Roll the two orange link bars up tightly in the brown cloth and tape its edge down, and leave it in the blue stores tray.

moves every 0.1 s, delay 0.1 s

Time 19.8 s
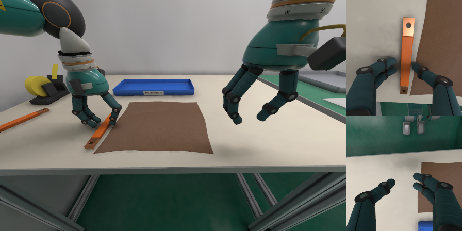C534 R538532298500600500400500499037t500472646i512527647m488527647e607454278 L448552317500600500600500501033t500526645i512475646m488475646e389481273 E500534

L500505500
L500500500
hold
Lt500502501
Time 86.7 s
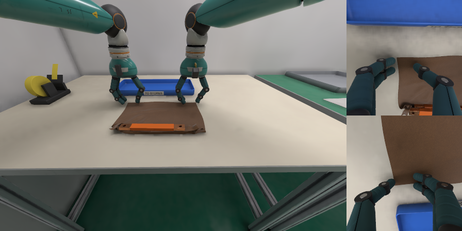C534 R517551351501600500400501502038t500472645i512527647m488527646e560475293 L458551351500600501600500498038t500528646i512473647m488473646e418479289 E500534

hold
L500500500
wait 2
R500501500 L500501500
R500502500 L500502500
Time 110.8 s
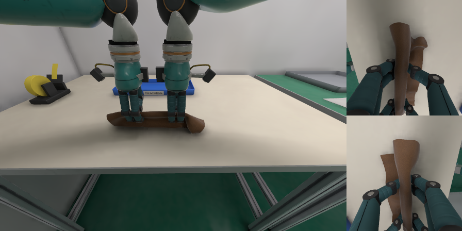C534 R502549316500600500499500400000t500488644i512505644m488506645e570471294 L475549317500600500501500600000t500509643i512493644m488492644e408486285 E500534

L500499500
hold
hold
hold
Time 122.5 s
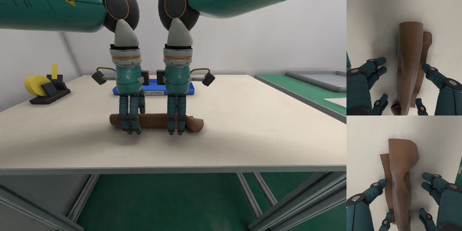C534 R502551317500600500499500400076t500453646i512546647m488546647e571472293 L475550317500600500502500600076t500547645i512454647m488454647e408487285 E500534

R500500499 L500500499
R500501499 L500502499
R500503499499501500500 L500504499
R500505499 L500505499
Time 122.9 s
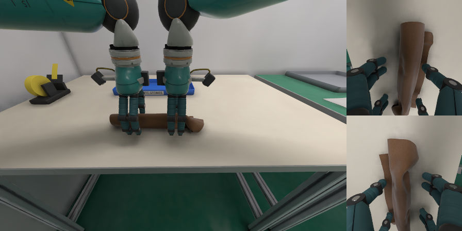C534 R502551316500600500498500400076t500453646i512546647m488546647e571472293 L475551317500600500502500600076t500547645i512454647m488454647e408487285 E500534

R500505499 L500505500
hold
R499501500
hold
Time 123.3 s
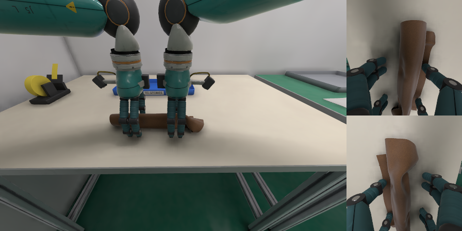C534 R502553316500600499498499400076t500453646i512546647m488546647e571473293 L475552316500600500502500600076t500547645i512454647m488454647e408488285 E500534

hold
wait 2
R500500497 L500500497
R500500495 L500500495
R500500494501500499500 L500500494
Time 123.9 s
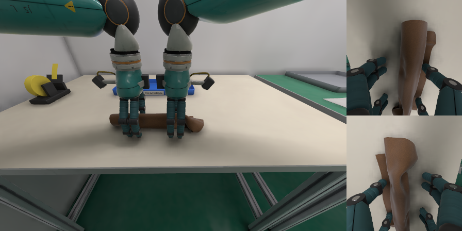C534 R502553315500600499498499400076t500453646i512546647m488546647e570473293 L475552316500600500502500600076t500547645i512454647m488454647e408488285 E500534

R500500493 L500500493
R500500493 L500500493500499499500
R501501494 L499501494
R501501494 L500500494
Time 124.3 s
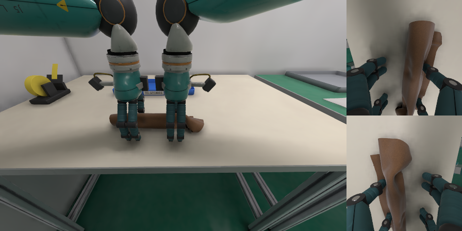C534 R502553313500600500498500400076t500453646i512546647m488546647e571473293 L475552313501600500501500600076t500547645i512454647m488454647e407488284 E500534

R500500494 L500500494
R500500493500499500500 L500500494
R500500493 L499501493
R500501494t500501500 L500501493t500499500
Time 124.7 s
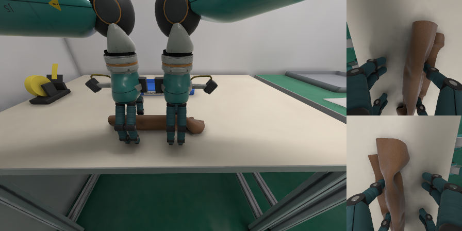C534 R502553310500600501499501400076t500452646i512546647m488546647e572473293 L475552310501600500501500600077t500548645i512454647m488454647e406488283 E500534

R500501494 L500500494
R500500496 L500500496
hold
Lt500499500
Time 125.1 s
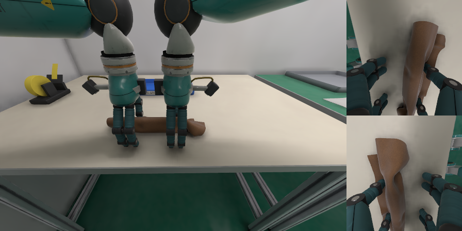C534 R502553308500600501499501400076t500452646i512546647m488546647e572473293 L475552308501600500501500600076t500548645i512454647m488454647e405489283 E500534

Rt500502500
hold
Lt500498500
hold
Rt500501499
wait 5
Rt500500501
hold
hold
hold
Lt500499500
Rt500501500
Rt500503500i500498500m500498500 Lt500497500i500503500m500502500
R500499502t500510500i500490500m500490500 L500499502t500490500i500505500m500510500
R500498505t500505500i500496500m500496500 L500497505i500505500m500505500
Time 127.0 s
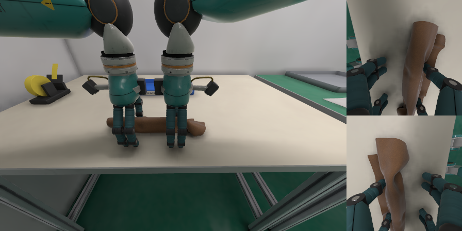C534 R502553308500600500499500400074t500454646i512545647m488545647e572473293 L475552308501600500501500600074t500546645i512455646m488455647e405489283 E500534

R500490506t500501500i500499500m500499500 L501489506t500495500i500505500m500505500
R500480505t500504500i500496500m500496500 L501480505t500497500i500505500m500504500
R500475504500501500500t500510499i500492499m500491499 L500476505500501500500i500505500
R500477504500503500500t500501500i500499500m500499500 L499478505499503500500t500495500i500503500
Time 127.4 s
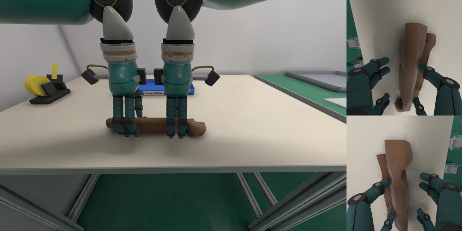C534 R502547310500600501498501400063t500460646i512539647m488539647e572471293 L475546311501600500502500600060t500538645i512461647m488462647e406486284 E500534

R501485505500508500500t500504500i500497500m500497500e501489500 L498485505500508500500t500499500
R501493505500513501500t500499500i500500501m500501500e501493500 L498493505500514500500i500501500
R501499504499516501500i500499500 L499499504500517500500
R501500504499517501500 L499500504500518500500
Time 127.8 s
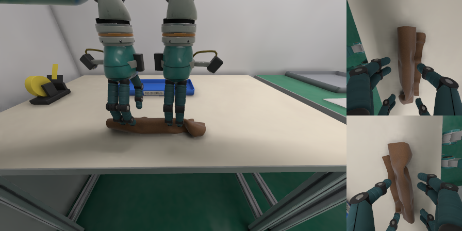C534 R502540312500600500482500402055t500464645i512536647m488536647e573465293 L474539312501600500519500598056t500537645i512463647m488464647e405480284 E500534

R500500505499518501500 L498499505500518500500
R501500505499518500500 L498500505500518500500
R501501505500517500500 L499501505500518500500
R501501505500517501500 L499500505500518500500
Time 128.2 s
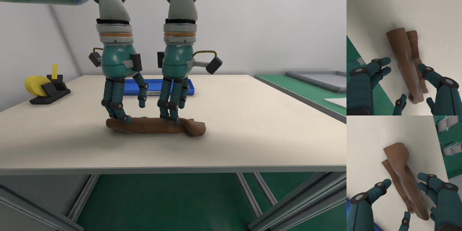C534 R503542314499600499459499409056t500463645i512536647m488536647e573467293 L474541315501600500542500591056t500537645i512463647m488464647e405481285 E500534

R501501505499517501500 L499500505500518500500
R501500505499517501500 L498501506500518500500
R501500505500517501500 L498501505500518500500
R501500505500517501500 L498501505500518499500
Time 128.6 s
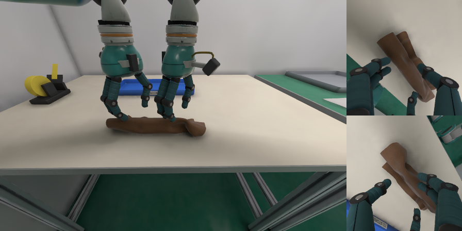C534 R503542317498600499435498424056t500463645i512536647m488536647e574469293 L473541317501600500567499574056t500537645i512463647m488464647e405480285 E500534

R501500505499517501500 L498500505500518499500
R501501505499517501500e499498500 L498500505500518500500
R501501505500517500500 L499500505500518500500
R501500505500517500500 L499501505500518500500
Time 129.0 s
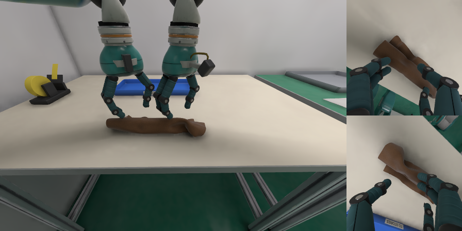C534 R504542319496600499420497441056t500463645i512536647m488536647e574469293 L473542319502600500583498556056t500537645i512463647m488464647e405479285 E500534

R501501505499517501500 L498501505500518500500
R501500505499517501500 L499500506501518500500
R501500505500517501500 L499500506501518500500
R501501505500517501500 L498501505500518500500
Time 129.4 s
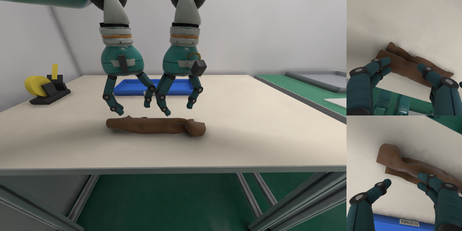C534 R503540320496600499407496462056t500463645i512536647m488536647e574467293 L472540321502600500595498532056t500537645i512463647m488464647e405477285 E500534

R501501505499517501500 L498501505500518500500
R501500505499517501500 L498500505500518500500
R501500505499517501500 L498500505500518500500
R501501505500517500500 L498501505500518500500
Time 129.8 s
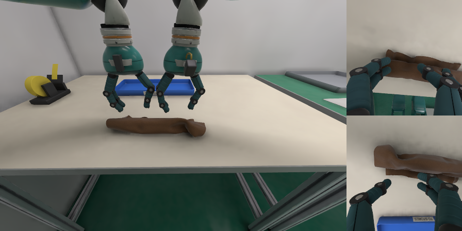C534 R504541322494600500401494487056t500463645i512536647m488536647e574468293 L471540323503600500600497506056t500537645i512463647m488464647e406476285 E500534

R500501504500517500500 L499501504500518499500
R500502503500517501500e500498501 L499501504500517499500
R501504503500512501500 L499504503500512500500
R501506501500506500500 L500507501500506500500
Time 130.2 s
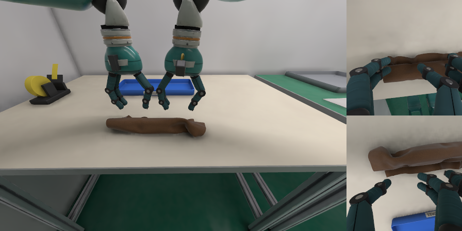C534 R505543325494600501401494513056t500463645i512536647m488536647e574470293 L471543326504600499598496480056t500537645i512463647m488464647e406478286 E500534

R500509499 L500509499500502500500
R500510498 L499510498
R500507499 L500507498
L500503499
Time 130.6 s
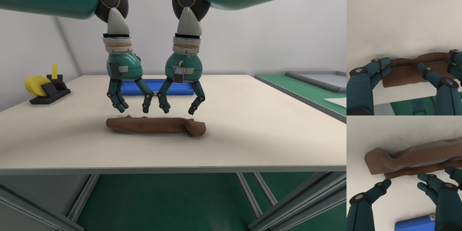C534 R505547324494600501401494516056t500463645i512536647m488536647e574472293 L471546325503600499597496477056t500537645i512463647m488464647e407479286 E500534

R500501500
hold
hold
hold
R500505500499500501500 L501505500
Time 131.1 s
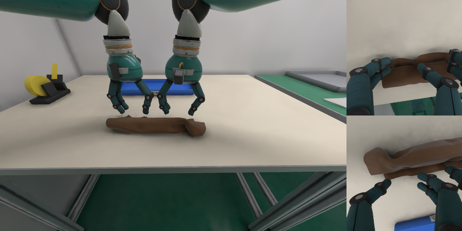C534 R505547324494600501401494515056t500463645i512536647m488536647e574472293 L471547325503600499597496477056t500537645i512463647m488464647e406480286 E500534

R499510500499499501500 L501511500500501500500
R499512500 L501513500
R500510500 L501510501
R500508500 L500508500
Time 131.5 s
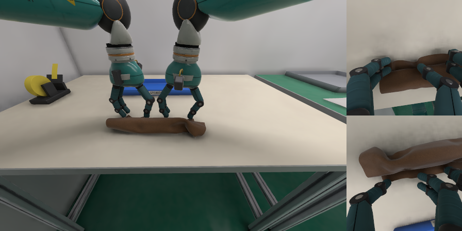C534 R505551324493600500401493515056t500463645i512536647m488536647e574474293 L471551325503600499597496476056t500537645i512463647m488464647e407482286 E500534

R500507500 L500507500
hold
R500502500
hold
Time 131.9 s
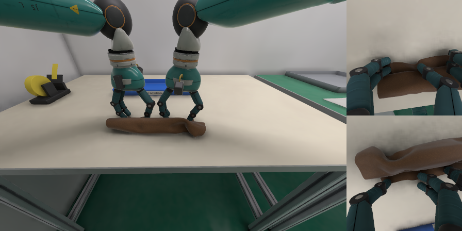C534 R505553324493600500401493515056t500463645i512536647m488536647e573476292 L471553325503600499597496476056t500537645i512463647m488464647e408483286 E500534

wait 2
L500500500
hold
R500502500t500499501 L500502500
R500503500 L500504500
L500505500
R500504500
hold
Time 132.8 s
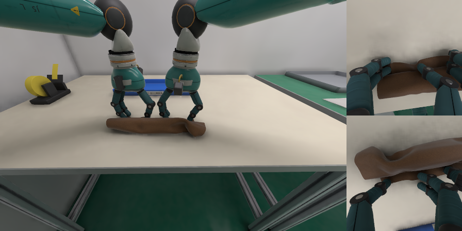C534 R504553324493600501401493515056t500463646i512536647m488536647e573476293 L471553325503600499597497476056t500537645i512463647m488464646e408483286 E500534

L501505500500500499500
Li500501500
hold
Lm500501501
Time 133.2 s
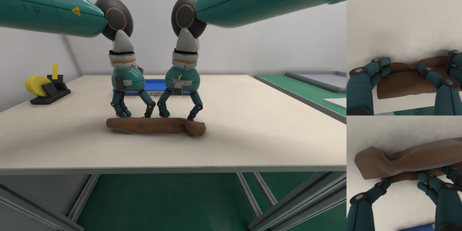C534 R504553325494600500401494515056t500463646i512536647m488536647e573476293 L471554326502600500597498476056t500537645i512463646m488463646e408483286 E500534

L500504500
hold
hold
Lm500501501
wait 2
Li500502501
Rt500499500
R500504499500497501500 L500504499499503498500m500502502
R501505497500492500500 L501505497499508498500
R501505496500489500500 L501505496499511498500
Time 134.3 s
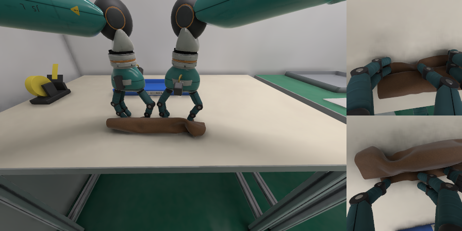C534 R504554324494600500401494509056t500463645i512536647m488536647e573476293 L471553325503600499596497471056t500537645i512464647m488464647e408483286 E500534

R501504495500487500500t500499500 L501505495499513498500i500501500m500501501
R501504495500486500500t500499500 L500504495499514498500
R501504496500486501500 L500504495499514499500i500500499
R501504496500486501500t500500501 L499504495499514499500
